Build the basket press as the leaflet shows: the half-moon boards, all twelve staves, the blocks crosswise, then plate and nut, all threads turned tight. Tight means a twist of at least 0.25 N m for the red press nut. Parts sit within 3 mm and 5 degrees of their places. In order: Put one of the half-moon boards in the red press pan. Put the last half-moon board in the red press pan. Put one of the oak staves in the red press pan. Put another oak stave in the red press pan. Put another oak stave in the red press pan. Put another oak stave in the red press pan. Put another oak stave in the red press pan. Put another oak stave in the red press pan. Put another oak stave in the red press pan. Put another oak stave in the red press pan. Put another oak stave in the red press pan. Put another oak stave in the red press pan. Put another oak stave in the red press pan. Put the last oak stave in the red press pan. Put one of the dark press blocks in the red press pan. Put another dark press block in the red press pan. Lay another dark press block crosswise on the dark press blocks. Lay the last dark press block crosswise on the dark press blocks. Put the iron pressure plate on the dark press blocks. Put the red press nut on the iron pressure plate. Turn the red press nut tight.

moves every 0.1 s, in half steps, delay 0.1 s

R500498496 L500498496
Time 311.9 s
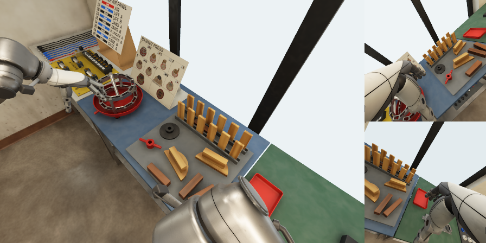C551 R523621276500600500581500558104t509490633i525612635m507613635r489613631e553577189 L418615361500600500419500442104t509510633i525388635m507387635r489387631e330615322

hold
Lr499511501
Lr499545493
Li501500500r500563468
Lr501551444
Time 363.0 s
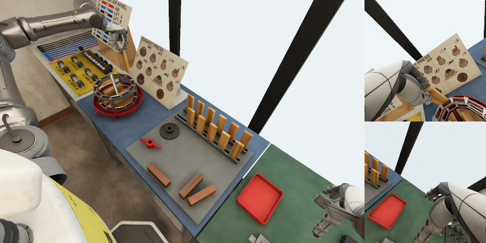C551 R593621276500600500572500570104t509490633i525612635m507613635r489613631e569576171 L427620464500600499433499426007t516464635i525441636m507440636r489453560e354571378

L500554498t500483494
L500564496t500483494
L498574496t500483494e506510508
L500580498t500482494
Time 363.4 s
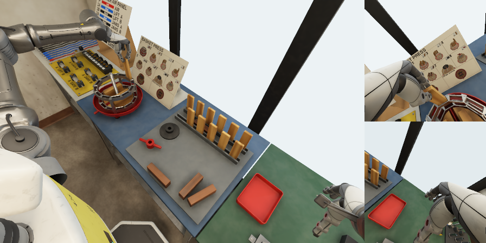C551 R593621276500600500572500570104t509490633i525612635m507613635r489613631e569576171 L428631464500600498433499426007t516464635i525441636m507440636r489453560e354574379

L500572498t500482494
L500560498t500482495
L498544498t500483495
L498536496t500482494
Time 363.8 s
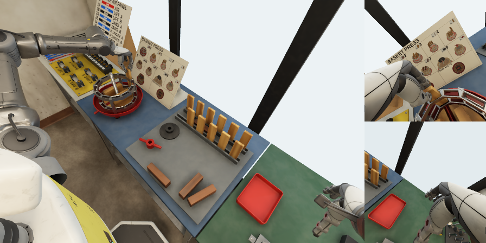C551 R593621276500600500572500570104t509490633i525612635m507613635r489613631e569575171 L428648464500600498433498426007t516464634i525441636m507440636r489453560e355577381

L500524496t500482494
L500512496t500482494
Lt500482494
Lt500483494
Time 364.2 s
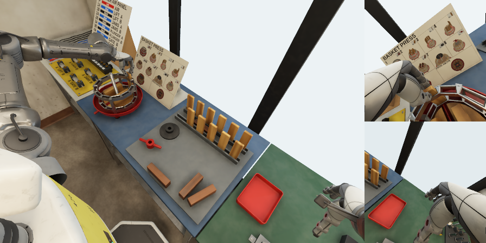C551 R593621276500600500572500570104t509490633i525612635m507613635r489613631e569575171 L428655464500600498433499426007t516464635i525441636m507440636r489453560e356578382

Lt500483494
Lt500491497i499506498m500504498
L500498498t500500501i500499500m500500501
L500496498t500500501m500499500
L500494498t500500499i500499500
L500480498t500500499i500499500m500499499
L500456498i500499500m500499500
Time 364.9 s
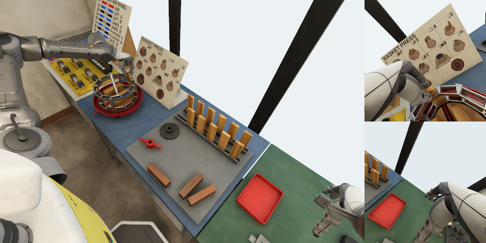C551 R593621276500600500572500570104t509490633i525612635m507613635r489613631e569575171 L428655464500600498433499426011t516466635i526440636m507439636r489453560e356578382

L515440491t499504500i500495500m500495500
L541436477t499507500i500490500m500491500r500502505
L568450466t499508500i500488500m500489500r500501505
L590474458500502500500t499507500i500490500m500490500r500501506
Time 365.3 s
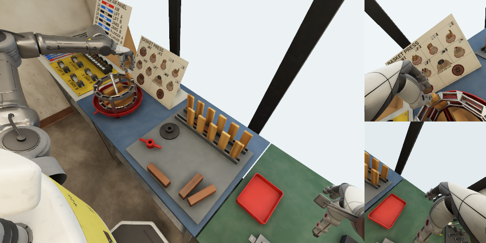C551 R593621276500600500572500570104t509490633i525612635m507613635r489613631e569575171 L430646463500600498433499425016t515468635i526436636m507436636r489453561e355576381

L603494453t499503500r500501505
L607500451r500502505e548510529
L607500451502502500500t500499500
L607496449r500501502
